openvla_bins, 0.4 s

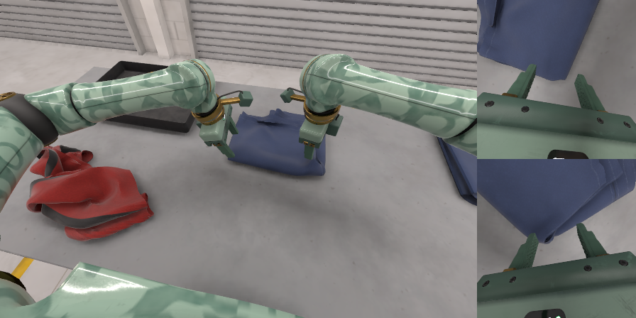R 204 -40 502, 24 47 85, 50 -81 31, 66. L -18 -47 520, 34 45 83, -13 89 -43, 66. Base. Head 12 54. Camera 1269, 0 -58 -81

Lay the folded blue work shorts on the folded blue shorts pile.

127 151 127 114 127 81 152 136 136 132 130 135 135 153 128 128 128 128 128
